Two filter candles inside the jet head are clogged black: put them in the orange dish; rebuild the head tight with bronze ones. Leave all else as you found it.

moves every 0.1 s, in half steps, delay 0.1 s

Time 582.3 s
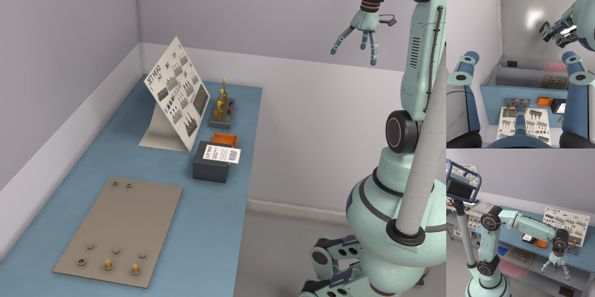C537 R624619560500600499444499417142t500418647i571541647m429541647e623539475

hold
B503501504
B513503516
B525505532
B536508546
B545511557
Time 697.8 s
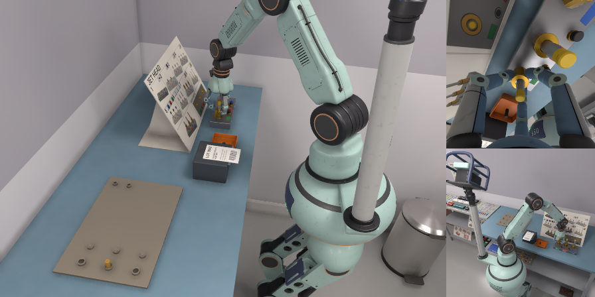C537 R505683559500600500599500486025t500479647i519506646m484513646e540560508

Rt500495500i504503500m496502500
Rt500492500i507508500m491503500
Rt500493500i506508500m492501500
Rt500496500i503506500
hold
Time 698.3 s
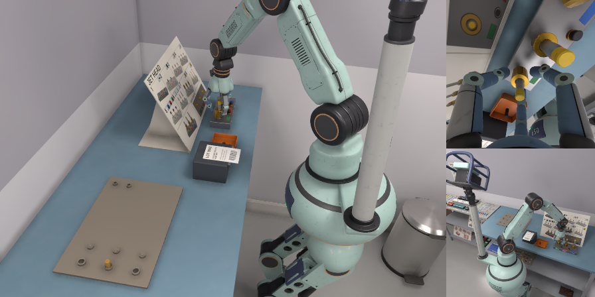C537 R505683559500600500599500485043t500470647i526513646m475516646e540560508

Rt500501500
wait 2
R500476500
R500452500
R500440500
R500438500
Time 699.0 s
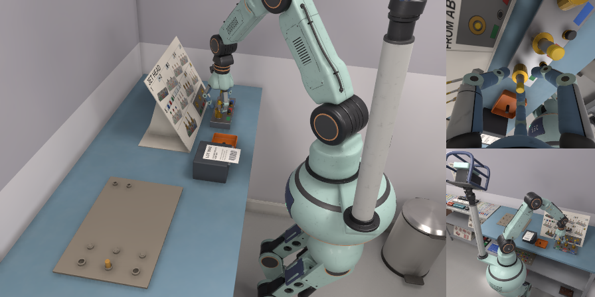C537 R505680559500600500599500485044t500470647i526514646m474515646e542557506

R501450503
R502462508500492500500
R506462535500468500500
R510460562500446500500
R511470570498438499500
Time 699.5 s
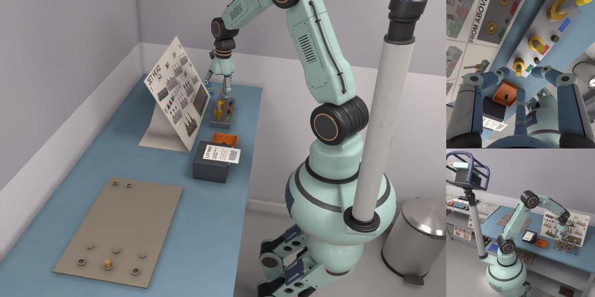C537 R505664563500600500600500496044t500470647i526514646m474515646e546553503

R509480566501442498500
R506488552501454498500
R507494540500462500500
R510496557500448500500
R512494575502434501500
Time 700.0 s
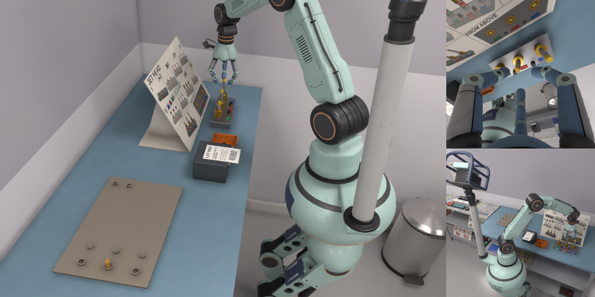C537 R508659579500600499590500544044t500470647i526514646m474515646e546558511

R511504567502442501500
R507514543501460498500
R502512518501480498500
R499504504
R500498500502500501500
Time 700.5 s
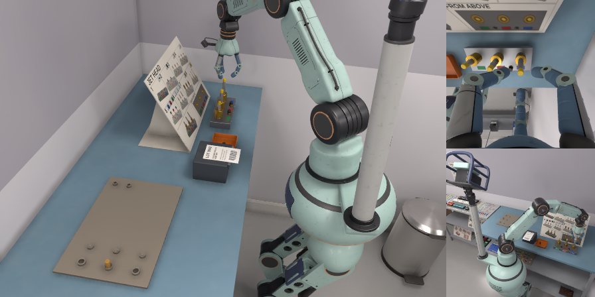C537 R510660593500600499562500578044t500470647i526514646m474515646e545565521

hold
hold
hold
hold
R500524500
R498550499
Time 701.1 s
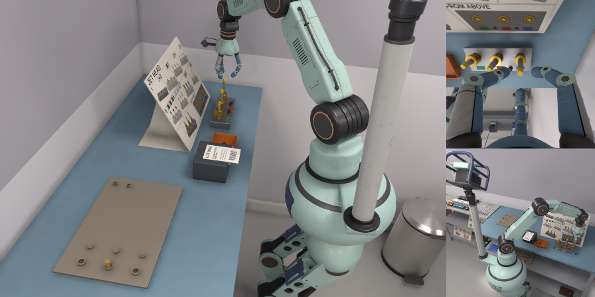C537 R510661593500600500562500578044t500470647i526514646m474515646e545565521

R497570501
R497580501
R500570500
R500550500
R500532500
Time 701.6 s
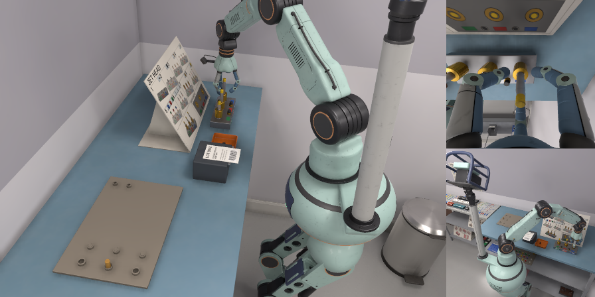C537 R509678593500600500562500578044t500470647i526514646m474515646e542572525

R500522500
hold
hold
R500500500
hold
hold
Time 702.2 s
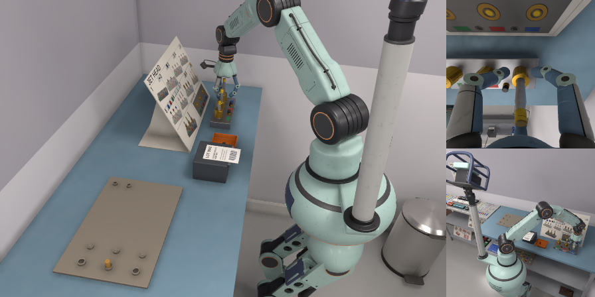C537 R509683593500600500562500578044t500470647i526514646m474515646e542574527

hold
Rt500505500i496498500m503498500
hold
Rt500505500m503498500
Rt500505500i496498500m503498500
Rt500505500i496498500m503498500
Rt500505500m503498500
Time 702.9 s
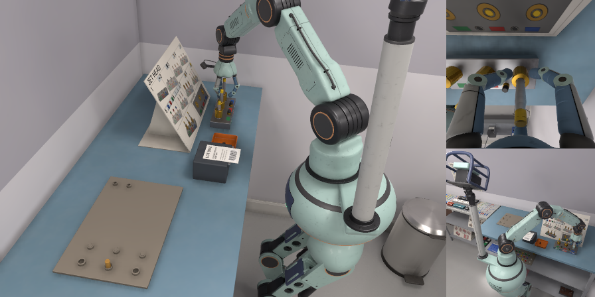C537 R509683593500600500562500578034t500476647i522512646m477513646e542574527

Rt500500499i496498500m503498500
Rt500499499i501500500m503498500
Rm503498500
Ri499500500m499500500
Rt500506498i493496497m505497498
R500500500t500508497i489494496m509495496
Rt500506498i492495497m507496497
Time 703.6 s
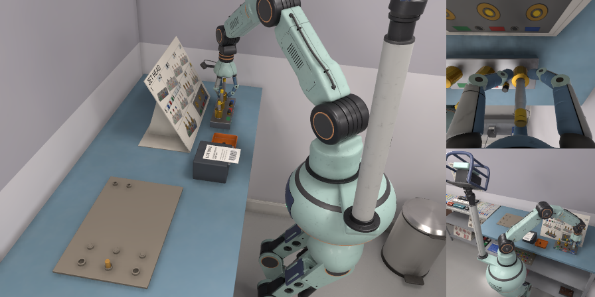C537 R509683593500600500562500578028t500478646i519511646m481511646e542574527

R500500500500474500500t500507498i490494496m509495496
R500500500500426500500t500509497i489493495m510494495
R501500498500394500500
R501498498501384498500i489491494m512496494
R500498500501382498500t500510496i488490493m514495494
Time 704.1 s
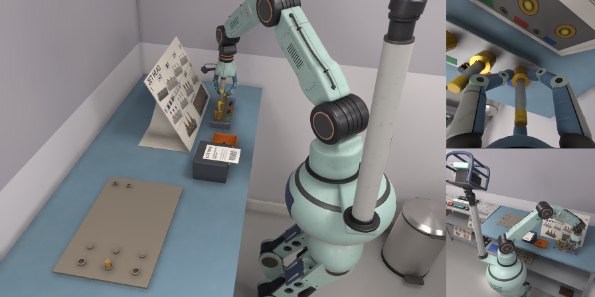C537 R509683593500600500509500600026t500479646i518511646m481509646e542574527

R500500500501382498500t500511495i486489492m515494493
R503500499500384500500t500512495i485489492
R501498498500384500500m515493493
R500498500501384498500t500511495
R500498500501382498500
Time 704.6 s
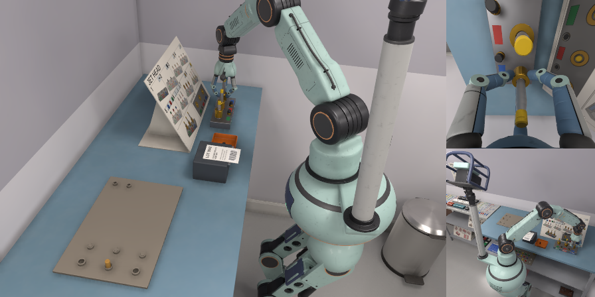C537 R509683593500600500414500552025t500480646i517511646m482510646e542574527

R500498500501382498500
R502500501500382500500i486488492m516494492
R502500501500384500500
R500498500501382498500
R500498500501384498500
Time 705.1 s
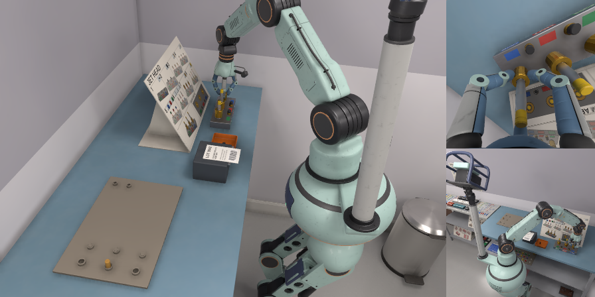C537 R509683593500600500411500455025t500480646i517511646m482510646e542574527

R501500498500384500500
R503498499502384501500t500506498i493494497m508497497
R502498501503384499500t500501500i500501500m500500501
R502500501498438499500t500498500i502501500m498501500
R502500501490532501500t500496500i504501500m497502500
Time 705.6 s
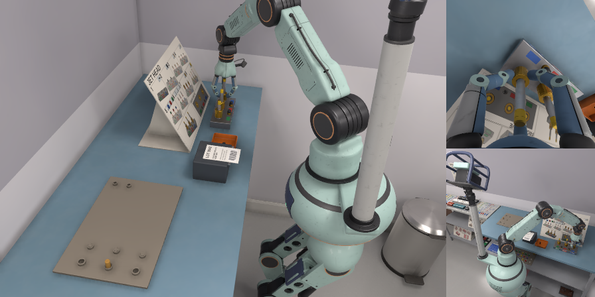C537 R509683593500600500506500400027t500479646i518512647m480510647e542574527

R502500501488596499500i503501500m498502499
R500500500494614498500
R498500499498616496500i501501500
R498500499497616493500t500499500i502500500
R500500500497618493500
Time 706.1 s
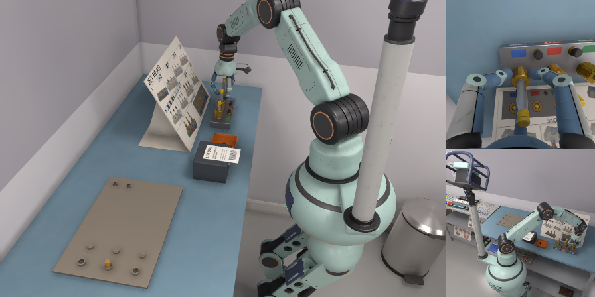C537 R510683593499600495426496433034t500475646i521513646m478512646e542575529

R500502500499616494500t500499500m499501501
R500500500499618494500
R500500500497618493500
R500500500497616493500
R500500500499614494500
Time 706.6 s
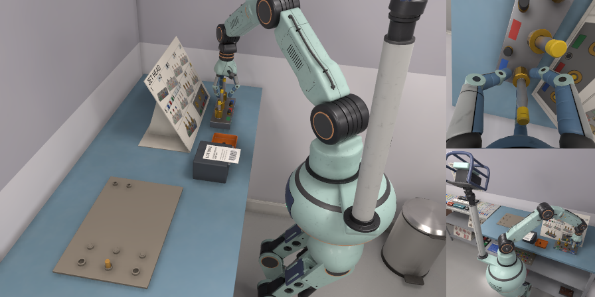C537 R510683593500600494407502538036t500474646i523513647m477513647e542576529

R500500500499616494500
R500500500499618494500
R500500500499616494500
R500500500499616494500
R500500500499616494500
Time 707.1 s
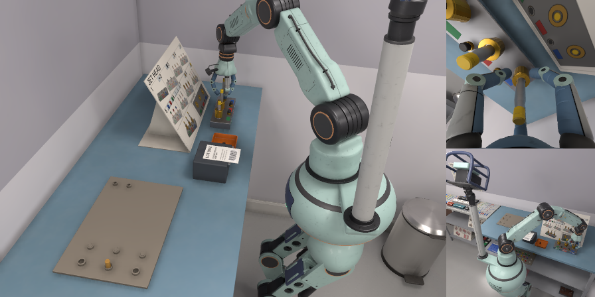C537 R510683593500600494493506600036t500474646i523513647m477513647e542576529

R500500500499614494500
R500500500499616494500t500499500
R500500500499616494500
R500500500499616494500
R500500500499616494500
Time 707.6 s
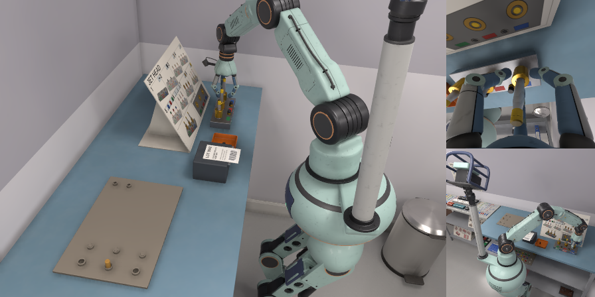C537 R510683593499600494580504560037t500474646i523513647m477513647e542576529

R500500500499616494500
R500500500499618494500
R500500500502616494500t500504500i496498500m505497500
R501500498508616496500
R499500497509590497500t500504500i496498500m505497500
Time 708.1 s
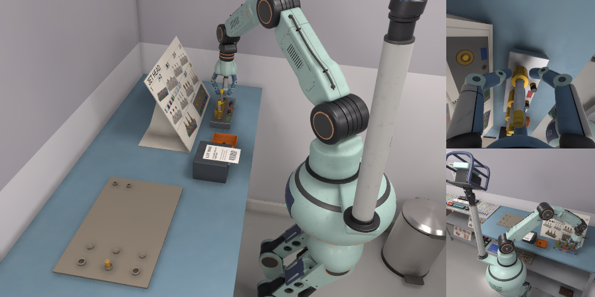C537 R510683593499600496583498445033t500475646i521512647m479512647e542576529

R498498499506544499500t500504500i496497500m501499499
Rt500499500i496497500
Rt500501500i499499499m502499499
Rt500505498i494496497m509495497
R500500500500472500500t500508497i491495495m512493495
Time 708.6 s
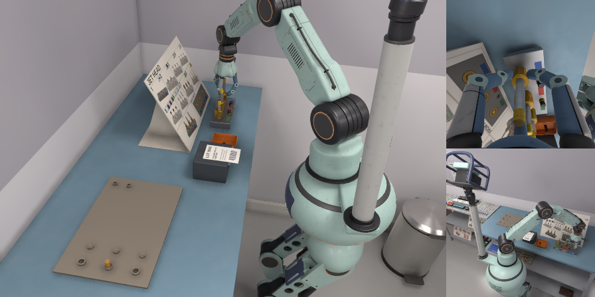C537 R510683593500600500563500422028t500477647i518511647m480511647e542574527

R500500500500426500500t500506497i492495496m510494496
R500500500501394498500t500507497i490494495m511494495
R500500500501384498500t500508497i489493495m513494495
R500500500500384500500t500509497i488492494m514493494
R500500500500382500500t500511496i486492493m516492493
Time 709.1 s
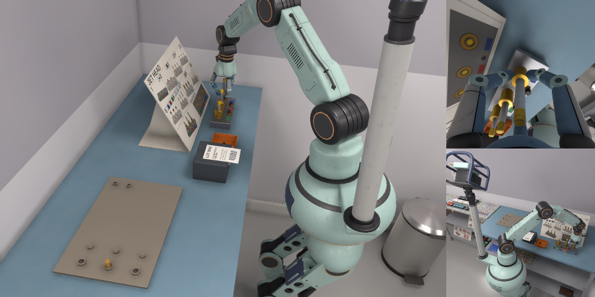C537 R510683593500600500600500492025t500479646i517510646m482510646e542574527

R500500500501382498500t500512495i484491492m517491491
R498500499501384498500
R499500497500384500500
R501500498500384500500
R501500498500384500500
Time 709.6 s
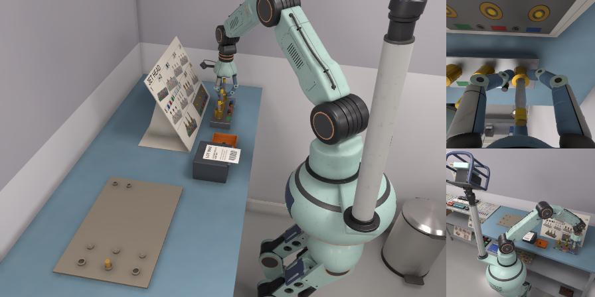C537 R509683593500600500551500586024t500479646i517510646m483510646e541574527

R501500498500382500500
R501500498501382498500
R501500498501382498500
R501500498500384500500
R501500498500384500500
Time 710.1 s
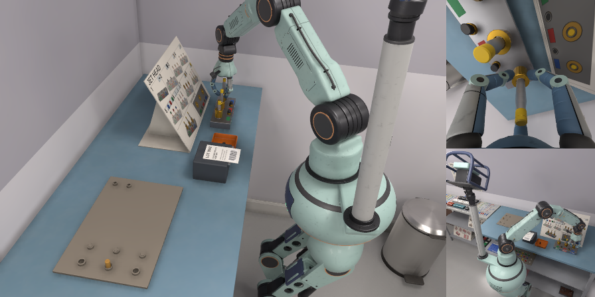C537 R509683593500600500445500584024t500480646i517510646m483510646e541574527

R501500498501382498500
R500500500501384498500
R500500500501382498500
R503500499500384500500
R503500499500382500500
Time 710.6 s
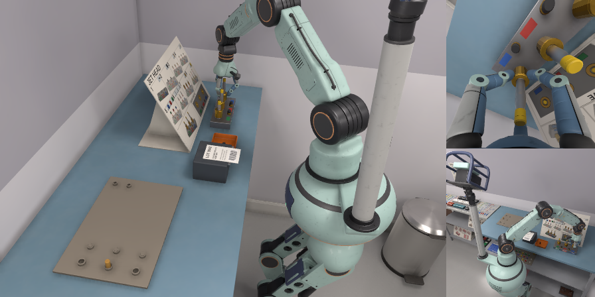C537 R509683593500600500401500487024t500480646i517510646m482510646e542574527

R500500500501384498500
R500500500501384498500
R500500500501384498500
R502500501500384500500t500505498i492495496m509496496
R500500500500382500500t500501500i500500501m501500500
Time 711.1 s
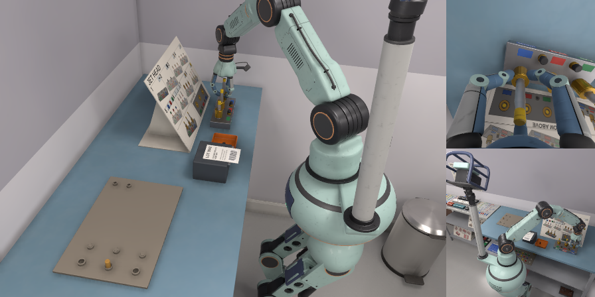C537 R509683593500600500457500410024t500479646i517510646m482510646e542574527

R500500500497436501500t500498500i502501500m498501500
R502500501493532500500t500496500i504502500m497502500
R501500503491594499500
R499500502494614498500m498501500
R500500500496618495500
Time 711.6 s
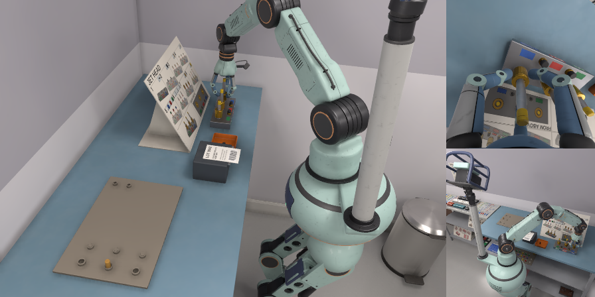C537 R510682593499600495462495408033t500475646i520512646m479512647e542575528

R501500498497616493500i502501500m498501500
R500500500499616494500t500499500
R500500500499618494500
R500500500499616494500
R500500500499614494500
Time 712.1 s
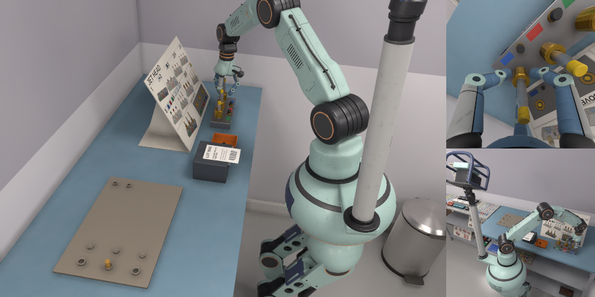C537 R510682593499600495400499494036t500474646i522513647m477513647e542575528

R500500500499616494500
R500500500498616496500
R498500499498616496500
R500500500497616493500
R500500500497616493500
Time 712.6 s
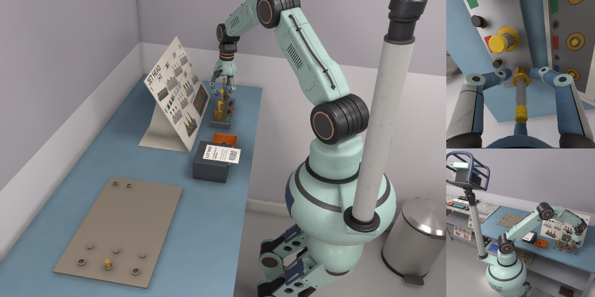C537 R509682593499600495450504587036t500474646i523513647m477513647e542575528

R500502500499618494500
R500500500499618494500
R500500500499616494500
R500500500499616494500
R500500500499618494500
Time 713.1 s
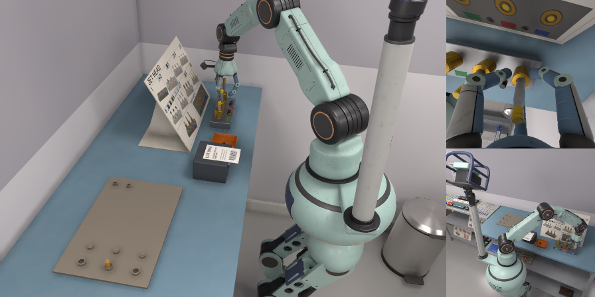C537 R510683593499600494556505583036t500474646i523513647m477513647e542576529

R500500500499616494500
R500500500499616494500
R500500500499616494500
R500500500497618493500
R500500500502618494500t500504500i496497500m505497500
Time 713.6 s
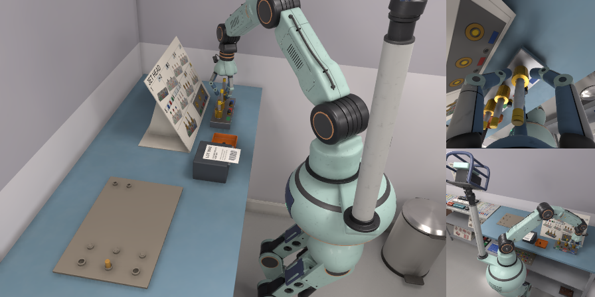C537 R509682593499600494599500486036t500474646i523513647m477513647e542576529

R500500500508616496500
R499500497509590497500t500504500i496497500
R499500497506544499500t500504501i496497500
Rt500499500i496498500m500500499
Rt500503499i496498498m505497498
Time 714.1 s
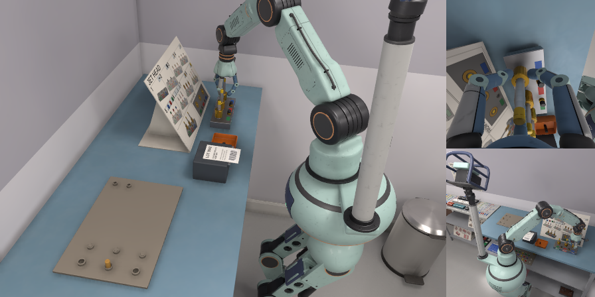C537 R509683593500600500563500422028t500478647i519510647m481511647e542573527

R500500500t500507496i490495495m511493495
R500500500500472500500t500513494i485492491m517490491
R500498500500426500500t500511495i487493493m515492493
R500498500501394498500t500508497i490494495m512494495
R500498500501384498500t500509497i489494495
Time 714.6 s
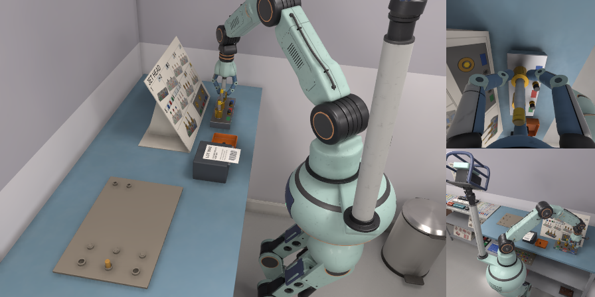C537 R510683593500600500587500450025t500479646i517510646m482510646e542574527

R500498500500382500500t500510496i488493494m514493494
R500498500500384500500t500512495i486492492m516492492
R500498500500384500500i485491492m516491492
R500498500501384498500
R501498498501384498500
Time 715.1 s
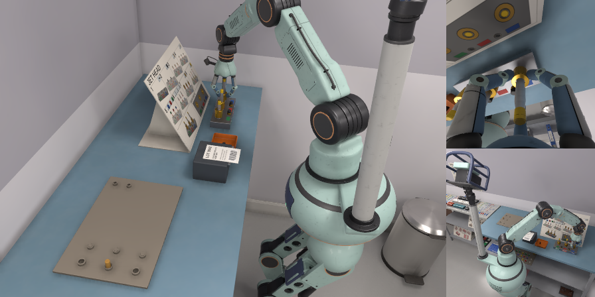C537 R509683593500600500583500555025t500479646i518510646m483510646e542574527

R501498498500382500500
R501498498500384500500
R501498498500384500500
R501498498500382500500
R501498498500382500500
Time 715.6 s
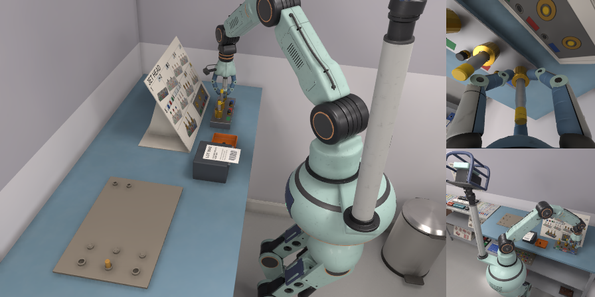C537 R509682593500600500486500599025t500479646i518510646m483510646e542574527

R501498498501384498500
R501498498501384498500
R501498498500382500500
R501498498500384500500
R503498499501384498500
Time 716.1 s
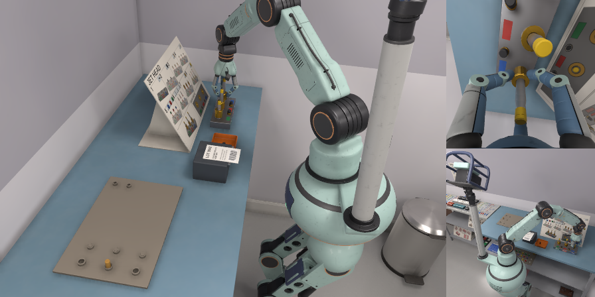C537 R509682593500600500405500531025t500479646i517510646m483510647e542574527

R503498499501382498500
R501498498500382500500
R500498500500384500500
R502498501501384498500
R502498501501384498500
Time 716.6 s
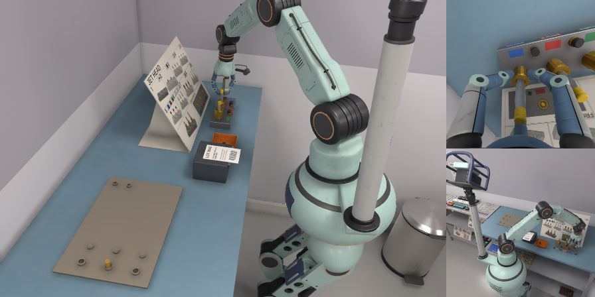C537 R509682593500600500430500429025t500479646i517510646m482510647e542574527

R500498500501382498500t500506497i492495496m508495496
R500498500502382501500t500501500i499500500m501500500
R502498501497436501500t500498500i502501500m498501500
R502500501490532501500t500496500i504502500m497502500
R502500501490594501500
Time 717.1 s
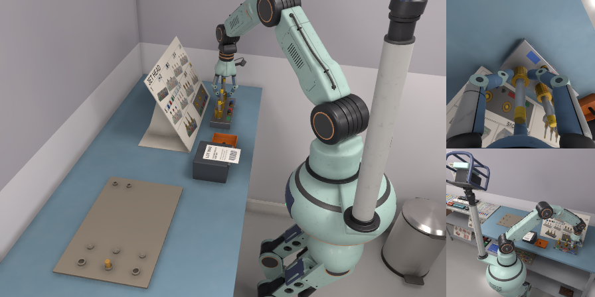C537 R510682593500600498502498400029t500477646i519511647m480511647e542574527

R500500500495614497500m498501500
R500500500497616493500
R498500499497618493500i501501500m498501500
R500500500498616496500
R500502500499614494500t500499500
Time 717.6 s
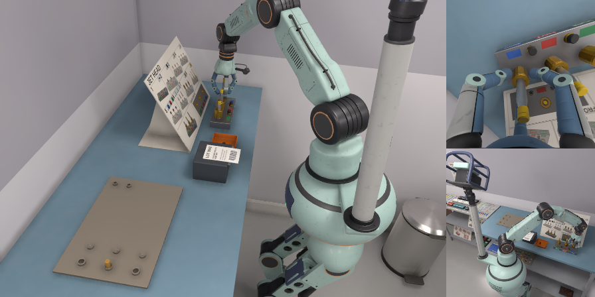C537 R509682593499600495412497452035t500475646i522513646m478513647e542575528

R500500500499616494500i501500500
R500500500499618494500
R500500500497616493500
R500500500496616495500
R500500500499616494500
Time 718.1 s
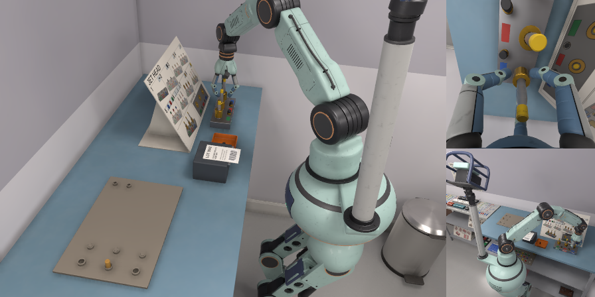C537 R510682593500600494418503557037t500474646i523513647m477513647e542576528

R500500500499616494500
R500500500499616494500
R500500500499618494500
R500500500499618494500
R500500500499616494500
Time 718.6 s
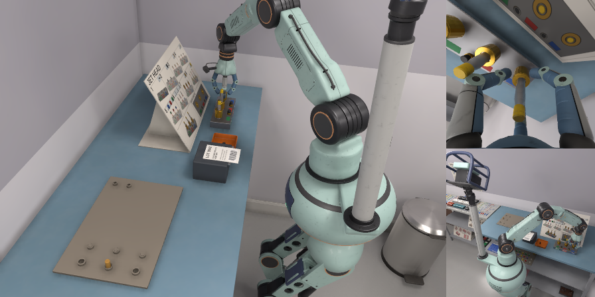C537 R510682593499600494504506600037t500474646i523513647m477513647e542576529

R498500499499616494500
R500500500499618494500
R500500500499618494500
R500500500499616494500
R500500500499616494500
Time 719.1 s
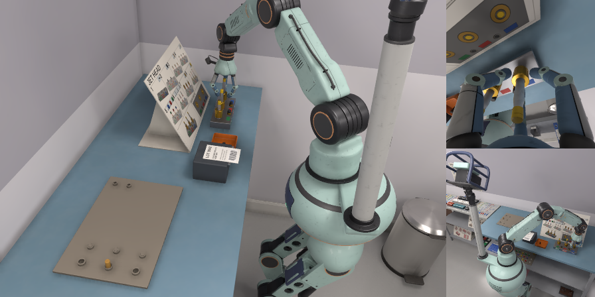C537 R509682593499600494595503530037t500474646i523513647m477513647e542575529

R500500500497618493500
R500500500501618496500t500504500i496498500m505497499
R500500500508616496500
R499500497509590497500i496498500m505497500
R499500497506544499500t500504500i496498500m504498500
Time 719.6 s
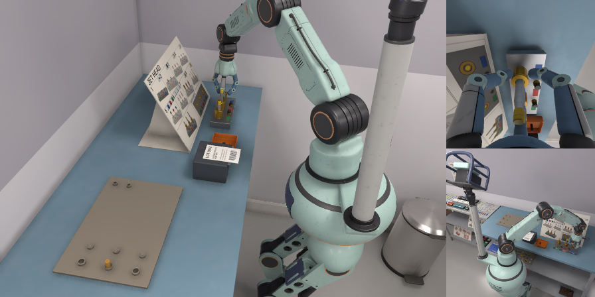C537 R510682593499600498571499430030t500477646i520511647m480511646e542574528

Rt500499500i496498500m499500500
Rt500503499i496498498m504498498
R500500500t500508497i490494495m510494495
R500500500500474500500t500512495i487492492m515491492
R500500500501426498500t500509497i490494495m511493495
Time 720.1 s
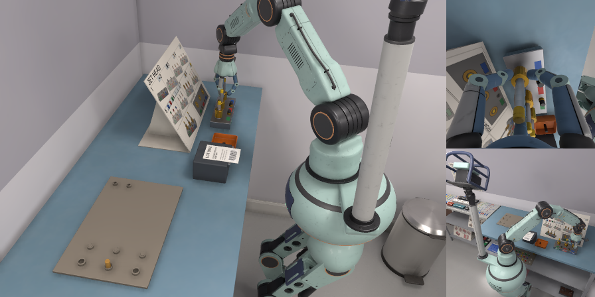C537 R510682593499600500565500424026t500478646i518510646m482511646e542573526

R500498500501394498500
R500498500500384500500t500509496i490493495m512493494
R500498500500384500500t500511495i488491493m514493493
R498498499501382498500i487490492m515492492
R498498499501382498500t500512495i486490492m516492492
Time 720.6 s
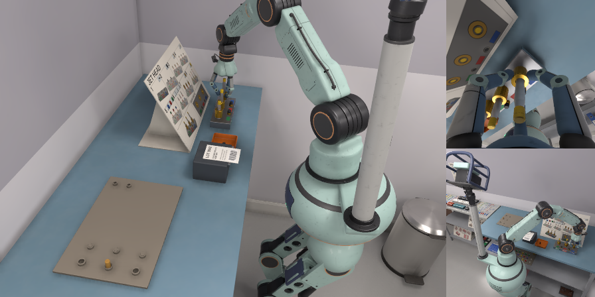C537 R510682593500600500599500515025t500478646i517511646m482510646e542573527

R501498498500384500500
R501498498500384500500m515491492
R501498498500382500500
R501498498501382498500
R501498498501382498500
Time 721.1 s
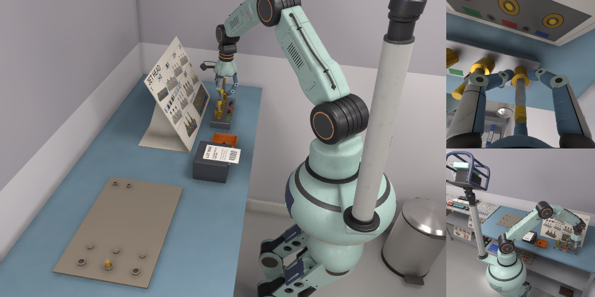C537 R509682593500600500530500595025t500479646i517511646m483510646e542573527

R501498498500384500500
R501498498500384500500
R501498498501384498500
R501498498501382498500i486489492
R501498498500384500500
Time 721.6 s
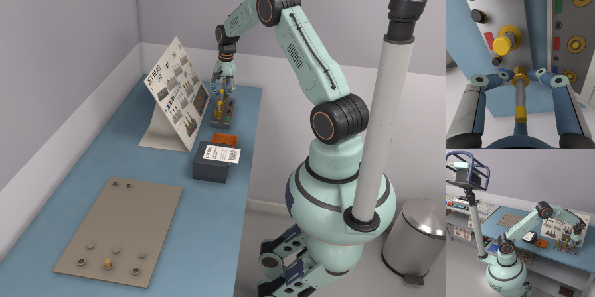C537 R509682593500600500428500569025t500479646i517511646m482510646e542573526

R503498499500384500500
R503498499501384498500
R503498499501384498500
R503498499501382498500
R503498499500382500500i487488492m516492492
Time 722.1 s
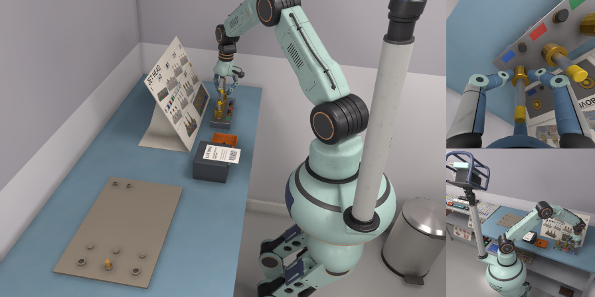C537 R509682593500600500406500465025t500479646i517511646m482510646e542573526

R502498501500386500500
R502498501503384499500
R502498501503382499500t500506498i493494497m508496497
R502498501501382498500t500499500i499500500m500499500
R502500501497436501500t500498500i502502500m498501500
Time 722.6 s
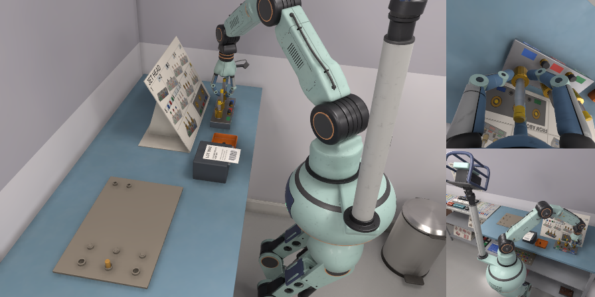C537 R509682593500600500490500401026t500478646i518511646m482510646e542573526

R502500501490532501500t500496500i503502500m497502500
R501500503488596499500
R499500502494614498500t500499500
R498500499498616496500i502501500
R499500497497618493500t500499500m499501500
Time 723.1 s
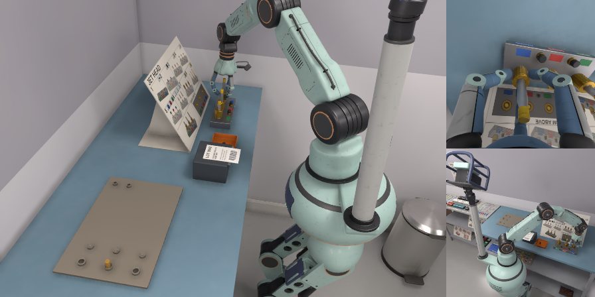C537 R510682593499600495443495418033t500475646i520513646m478512647e542575528

R500500500497618493500i502500500
R499500502499616494500
R500500500499616494500
R501500498497616493500i501500500
R500500500497616493500
